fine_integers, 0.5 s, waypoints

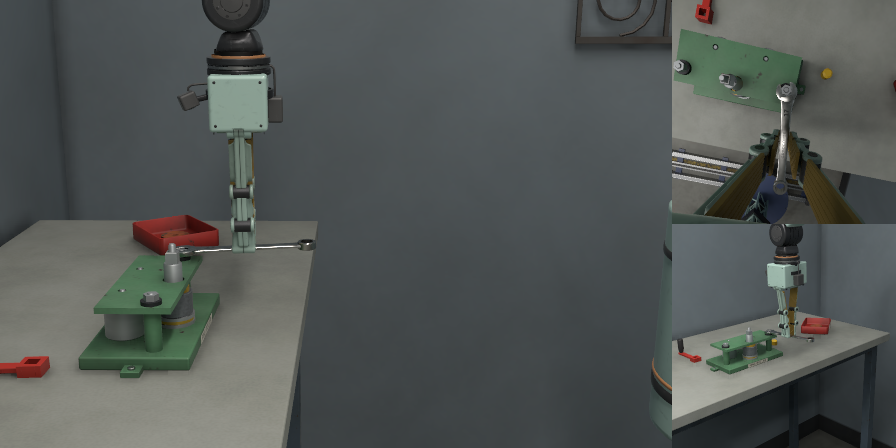R 425 -641 113, -2 -1 -100, -76 -65 2, 18. Base. Camera 1315 199 440, -77 -58 -25, -60 80 0
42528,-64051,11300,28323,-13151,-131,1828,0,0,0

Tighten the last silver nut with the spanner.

43384,-63185,11382,27951,-14452,-37,823,0,-1,-2
